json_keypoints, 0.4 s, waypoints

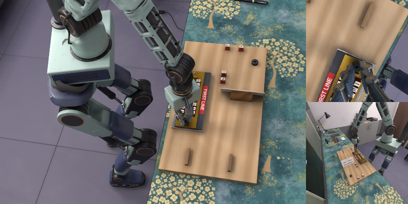R 332 -258 76, 0 0 -100, -91 -42 0, 15. Camera 319 -952 1270, -6 54 -84, 99 -5 -11
{"arm": {"points": [331.6, -257.8, 196.1, 348.1, -250.6, 76.2, 316.3, -265.1, 76.0]}}

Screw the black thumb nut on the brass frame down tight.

{"arm": {"points": [330.7, -258.3, 196.2, 338.2, -242.3, 76.2, 323.8, -274.2, 76.2]}}
